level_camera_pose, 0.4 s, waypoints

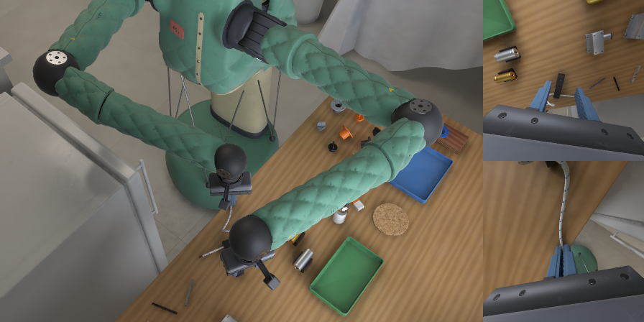R -25 1280 692, 0 100 0, -100 0 -7, 3. L 13 1142 441, -4 99 10, -92 0 -38, 46. Camera 2092, 0 84 54, 100 0 0
R494820423500600500400500493003 L503785360496599510408500462046

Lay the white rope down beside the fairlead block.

R494818423500600501400500493000
